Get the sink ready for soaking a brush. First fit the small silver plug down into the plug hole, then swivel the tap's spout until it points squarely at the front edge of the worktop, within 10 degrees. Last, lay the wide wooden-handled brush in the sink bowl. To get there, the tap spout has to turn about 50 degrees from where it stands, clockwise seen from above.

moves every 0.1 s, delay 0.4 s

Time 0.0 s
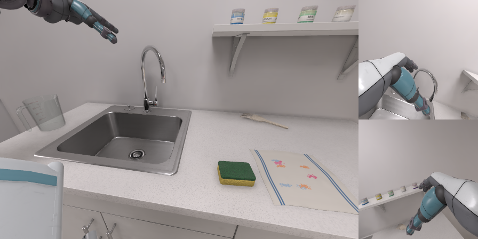C527 R650473301455550574562458566119t521486652i530630654m506630655e636558192 L444493393573556538532520408119t521514652i530370654m506370654e341539290

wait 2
L503501500499501498500
L506501499497502495500e500500500
L510502499496503492500e500499499
L514502498494505489500e500500500
L518502497492506485500e500502501
L520501496489507481500e500503501
L521500496487507478500e500503501
L521498496485507475500e500502500
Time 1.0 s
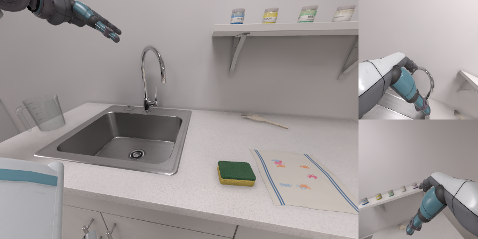C527 R650473301455550574562458566119t521486652i530630654m506630655e636558192 L448493392579552533531514406119t521514652i530370654m506370654e341539290

L520496496483507472500e500504500
L517493497480508469500e500504500
L514490501477507467500e500503501
L509488505474506465500e500503501
L503488510472505463500e500503500
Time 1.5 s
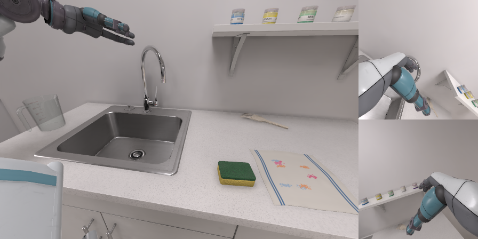C527 R650473301455550574562458566119t521486652i530630654m506630655e636558192 L459492390596522514518483403119t521514652i530370654m506370654e341540291

L496489516470504461500e500504500
L490491523468502460500e500506501
L483495529466501459500e500504500
L477502535465500459500e499503498
L472510540464499459500e500504500
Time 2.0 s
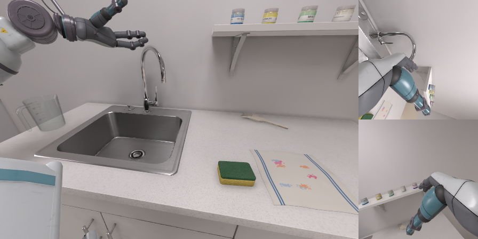C527 R650473301455550574562458566119t521486652i530630654m506630655e636558192 L464484392593464507483441421119t521514652i530370654m506370654e341542291

L468519542464497459500
L465528544463496460500
L464538544463495461500
L464546541464493463500
L465553537466492464500e499500498
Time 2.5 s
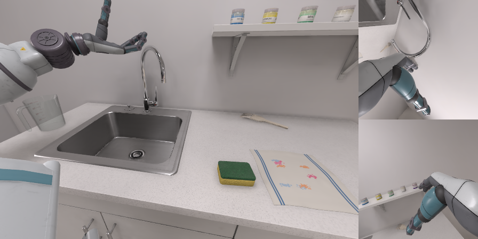C527 R650473301455550574562458566119t521486652i530630654m506630655e636558192 L451482411547423544433437461119t521514652i530370654m506370654e341544292

L466558531467491466500e501503501
L469562526469490469500
L472563519470489472500
L476562513473489474500
L480558508475490476500e500499500
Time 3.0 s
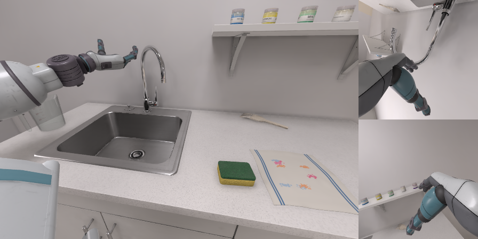C527 R650473301455550574562458566119t521486652i530630654m506630655e636558192 L429506433493453588404478480119t521514652i530370654m506370654e341546292

L483554504478490480500e500501500
L486547501481491483500
L489540498484492486500
L492532497487493489500
L494524497490495492500e501500502
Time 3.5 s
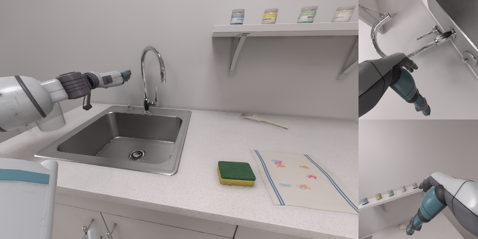C527 R650473301455550574562458566119t521486652i530630654m506630655e636558192 L415541441465509593407513464119t521514652i530370654m506370654e341548292

L497515498494497495500
L498508499497498497500
hold
hold
hold
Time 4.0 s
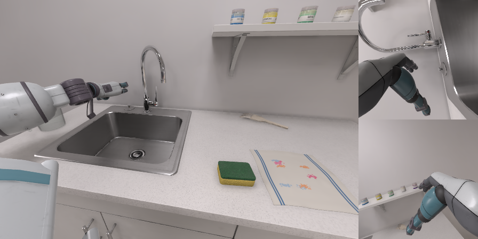C527 R650473301455550574562458566119t521486652i530630654m506630655e636558192 L410560440459538583416521449119t521514652i530370654m506370654e341549292

hold
L499496504497501499500t500499500i500501500m500502500
L500494508493501497500t500495501i500505501m500505500
L503495511489501496500t500492501i500508501m500509500
L507499511486501494500t500490501i500510501m500510500
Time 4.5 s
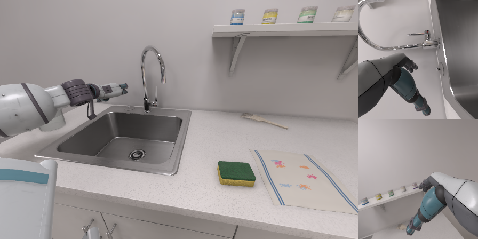C527 R650473301455550574562458566119t521486652i530630654m506630655e636558192 L410561440459540582417522448119t521514652i530370654m506370654e341550292

L509502511484502493500t500489500i500510500m500511500
L510503511483502493500t500489500i500510500m500511500e513457519
L510504511483501493500t500489500i500510500m500511500
L511505511483501492500t500489500i500510500m500511500
L511506511483501492500t500489500i500511500m500511500
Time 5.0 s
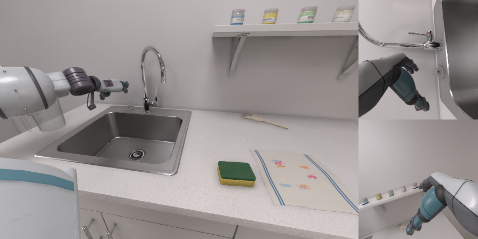C527 R650473301455550574562458566119t521486652i530630654m506630655e636558192 L411561444464556575418519446103t522504653i530381655m506380654e343535296

L510505511484502492500t500489500i500511500m500511500
L509505511484502493500t500490500i500511500m500511500
L508506512484502493500t500491500i500511500m500511500
L508507512484501493500t500491500i500511500m500511500
L506508512486501494500t500491500i500506500m500505500
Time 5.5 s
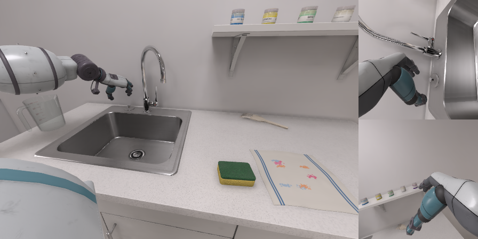C527 R650473301455550574562458566119t521486652i530630654m506630655e636558192 L417564449474580554419513443069t522487653i530397655m506397654e350518308

L503510510490501495500t500492500i500506500m500505500
L501511508494500497500t500499500m500502500
L500508504497500499500t500492498i500510498m500506499
L500503502t500499500i500501500m500502500
Lt500497500i500501500
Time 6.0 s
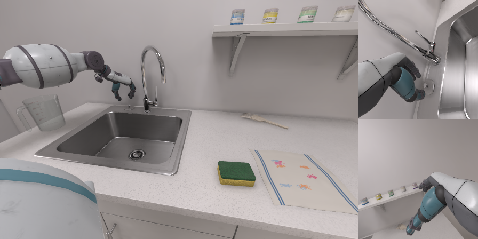C527 R650473301455550574562458566119t521486652i530630654m506630655e636558192 L421568454486594532418507443041t522473653i530412655m506411654e356522322

Lt500502501i500496501
L500501500i500501500m500501500
L501510504t500501500i500501500m499500500
L502519508t500496499i500504499m500501499
L501525509t500498500i500501500m500501500
L499525508t500498500i500501500
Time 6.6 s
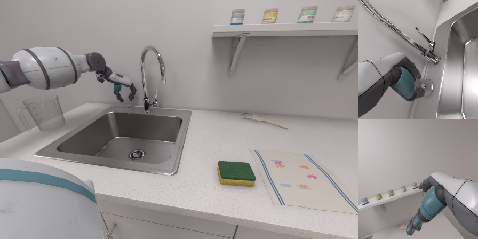C527 R650473301455550574562458566119t521486652i530630654m506630655e636558192 L421571455488595528418506443032t522469653i530417655m506415654e358525326

L499521506t500495499i500503499m500502500
L499514504t499500500i500499500m500501500
L499507502t500499500i500501500
Lt500496500i500502500m500501500
Lt501490498i500507498m500503499
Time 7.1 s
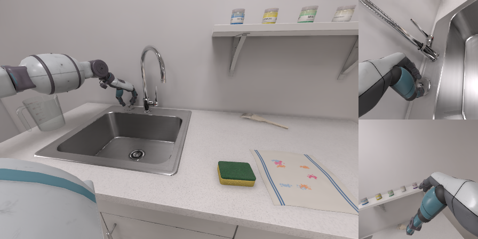C527 R650473301455550574562458567119t521486652i530630654m506630655e636558192 L422580458488595528418506443029t522467653i530419654m506417654e360526328

Lt502483496i500512497m500506498
hold
Lt501489497i500508498m500504499
Lt501490497i500508498m500503499
Lm500504500
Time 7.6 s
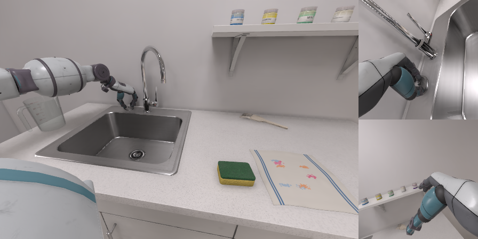C527 R650473301455550574562458566119t521486652i530630654m506630655e636558193 L421583460488595528418506443023t521464653i530422654m506418654e360527329

L499501501t500490497i500508498
Li500508498m500504499
L499500500t500489497m501505498
L499499500i500507498
L499498500t499492498i500505499m501505499
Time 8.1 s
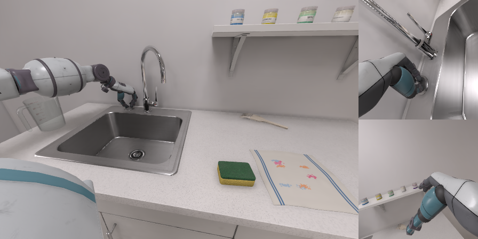C527 R650473301455550574562458566119t521486652i530630654m506630655e636558192 L422583460488595528418507443010t523455651i530427653m506422653e360527329

L500497500t499495498i500503499m500504499
L500496500
L501494499
L502491494500499500500t500493498m500506498
L504489487500498500500
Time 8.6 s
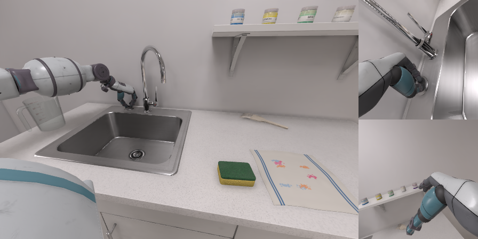C527 R650473301455550574562458566119t521486652i530630654m506630655e636558192 L421583460488595528418507443008t523454651i530430653m506422654e360527329

L507487475500496500500e490489482
L511488463500495500500
L514495452500493500500t500491497i499504499
L516505447499492499500t500489497i499505499m501506498
L518514446499491499500t500487496i499506498m501507497e491473468
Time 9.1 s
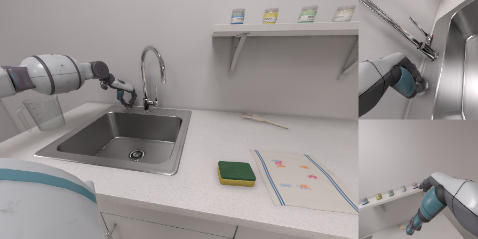C527 R650473301455550574562458567119t521486652i530630654m506630655e636558192 L422579457487595528419506442008t522455651i530430653m505423654e359525327

L517521448499491500500e494477473
L517527451499491500500t500487496i500506498m501508497e495484479
L517531455500491499500e495493485
L517536458500491499500i500505499e495504492
L516540462499492500500m500509497e494514498
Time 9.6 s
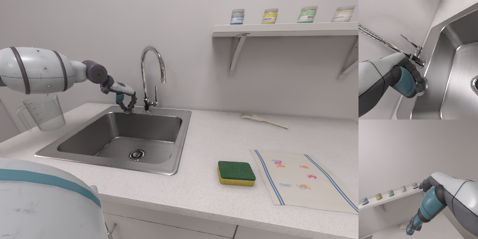C527 R650473301455550574562458566119t521486652i530630654m506630655e636558192 L429579434484595526427507432007t522455651i530431653m506423654e353513311

L515544467499493500500e496521505
L514546472499494500500e497523509
L510544479499495500500t500487496m501510497e499522511
L507540485
L504531492500499500500
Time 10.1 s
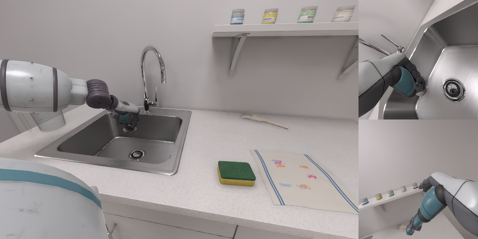C527 R650473301455550574562458567119t521486652i530630654m506630655e636558192 L438596411480595524439507421006t522454652i530432653m506423654e350512305

L502522496500499500500t499489497m501510496
L501512499t498491497i500501500
Lt498492497
hold
hold
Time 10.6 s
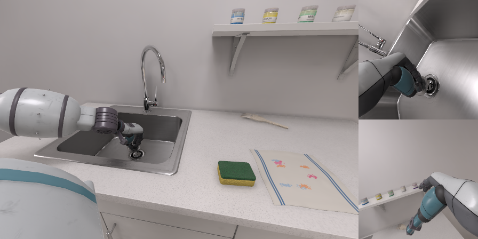C527 R650472301455550574562458567119t521486652i530630654m506630655e636558192 L443617400479595522445507417005t523453652i530433653m505423655e350522309

hold
L502504501
L504508502
L505510503
L505509502
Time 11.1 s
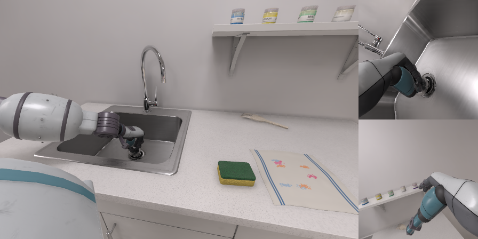C527 R650472301455550574562458566119t521486652i530630654m506630655e636558192 L443620400479595521445506416006t522454652i530433653m505423655e350523311

L503508501
L501506500
L500506500
L500506500t499493498i499500500m501507497
L500507500t500498499i500499500m500503499e499506501
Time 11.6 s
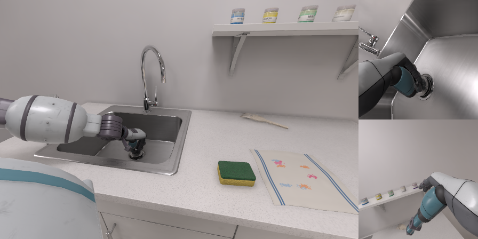C527 R650473301455550574562458567119t521486652i530630654m506630655e636558192 L445624401479595521445506416006t522454652i530433653m505423655e351525314

L501508500t501500500m500499500
L500507500t500501500
L500507500i500498501m500499500
L500507500t501502500
Lt501504501i501495501m500498500
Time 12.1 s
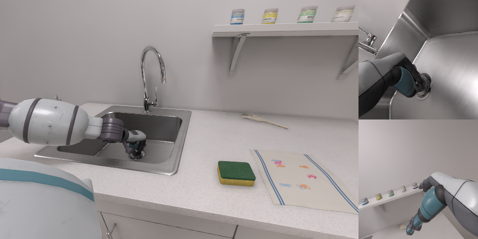C527 R650473301455550574562458566119t521486652i530630654m506630655e636558193 L445626401479595522445507416006t522455652i530433653m505422655e352527315

Lt501510501i501486501m501494499
Lt501516502i501479502m501492499
Lt501520502i500477502m501495499
Lt501522503i500479503m500499500
Lt502521503i500483502
L498502499t503524502i500487501m500498500
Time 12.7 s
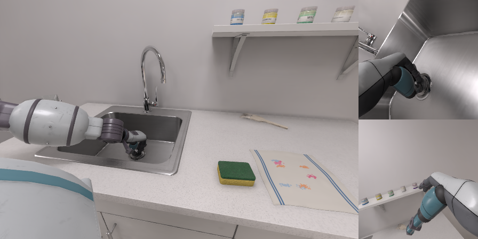C527 R650473301455550574562458566119t521486652i530630654m506630655e636558193 L445627401479595522446507416011t521455651i530430652m505417655e352527315

L498495499t504529502i500498500m500494500
L499483498t504528502i500503500
L501469499t500503501i500505500
L503458499501501501500t498489500i500504500e497486488
L505451498t498485500e497485487
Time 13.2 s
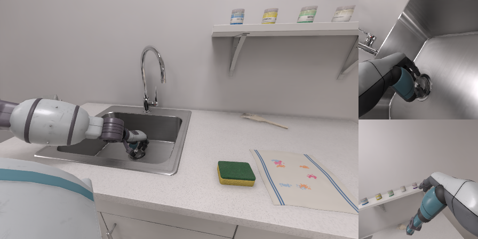C527 R650473301455550574562458566119t521486652i530630654m506630655e636558192 L445626401478595521445506416043t521472652i530403655m506413654e352527315

L508447497501502502500e498485489
L508446496501502502500e499485490
L510447495501502502500e501486493
L511447494501503503500e502487495
L513448494501503503500e503489499
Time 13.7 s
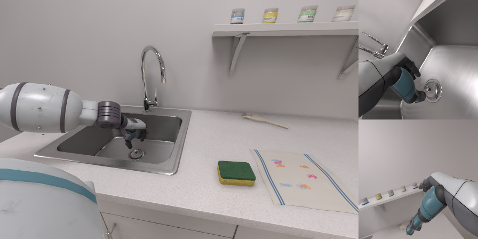C527 R650472301455550574562458566119t521486652i530630654m506630655e636558192 L447607400478595522444507417049t522478653i530409655m506409655e351521310

L514448494501503503500e503490502
L514448494501503503500e505492505
L515448494501503504500e505493508
L516449494501504504500e508494512
L517449496501504504500e510494516
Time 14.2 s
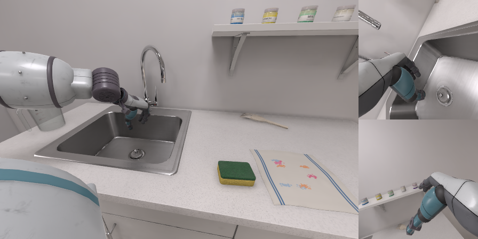C527 R650472301455550574562458566119t521486652i530630654m506630655e636558192 L452579398475593525440506420046t522476653i530409655m506409655e351514307

L518449498502504503500e513496520
L519449501502503503500
L520450503502503504500
L521451506501504504500
L522452510501504504500
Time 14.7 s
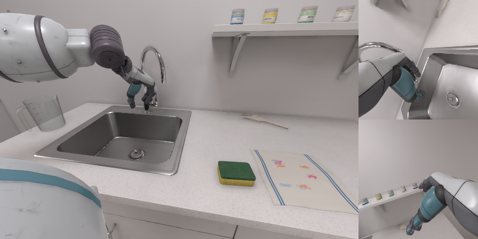C527 R650473301455550574562458566119t521486652i530630654m506630655e636558192 L461552395471591529435503424046t522476653i530409655m506409655e354510311

L523453514502503503500
L522457516502503503500e531501539
L520463517502503503500e530501535
L519468519502503503500e529496528
L517471522e526486518
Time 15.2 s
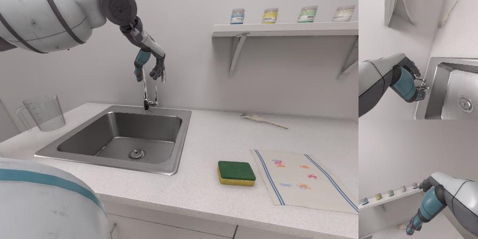C527 R650473301455550574562458566119t521486652i530630654m506630655e636558192 L471525398467588534430501429046t522476653i530409655m506409655e364507326

L518473524501502502500
L514481523501502502500
L509492520502502501500
L503500514
hold
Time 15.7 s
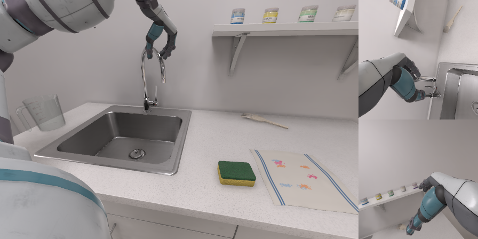C527 R650473301455551574562458566119t521486652i530630654m506630655e636558192 L481507408465586537427499432046t522476653i530409655m506409655e379504341

hold
hold
hold
hold
hold
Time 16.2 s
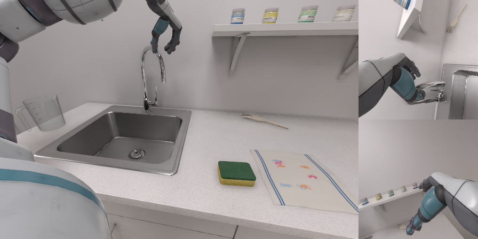C527 R650473301455551574562458566119t521486652i530630654m506630655e636558192 L484504415464585538425498434046t522476653i530409655m506409655e384498342

L499500501
hold
hold
hold
L499504502500499501500t500499500i500502500m500503500
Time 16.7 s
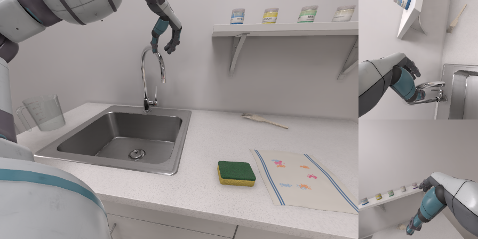C527 R650473301455550574562458566119t521486652i530630654m506630655e636558192 L484504415464585539425499434046t522476653i530409655m506409655e384498343

L498508504500497501500t500496500i500504500m500504500
L496514507
L495518509i500502500m500501500
L495518510t500492498i500505499m500503499
L496513507t500499500i500501500m500501500
L498507503i500499500
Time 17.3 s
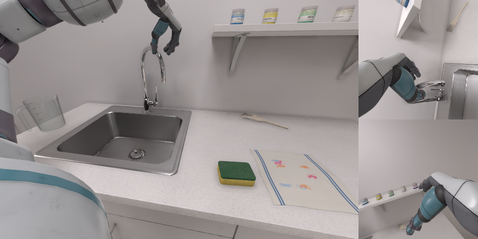C527 R650473301455550574562458566119t521486652i530630654m506630655e636558192 L484505416463585538427498432043t522475653i530411655m506411655e384498343

hold
Lm500499500
Lt500498500i500501500m500502500
Lt500495500i500505500m500505500
Lt500491500i500508500m500509500
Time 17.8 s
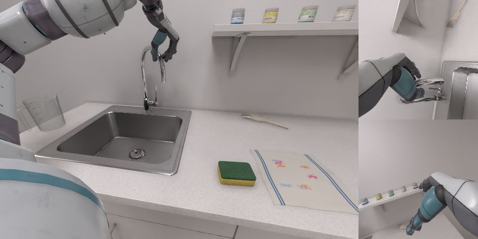C527 R650473301455550574562458567119t521486652i530630654m506630655e636558192 L482512419463585538427498432036t522470653i530414654m506413654e383505345

Lt500493500i500510500m500506500
Li500504500m500505500
Lt500496500i500505500m500504500
Lt500496499i500502500m500501500
Lt501489497i500507498m500503499
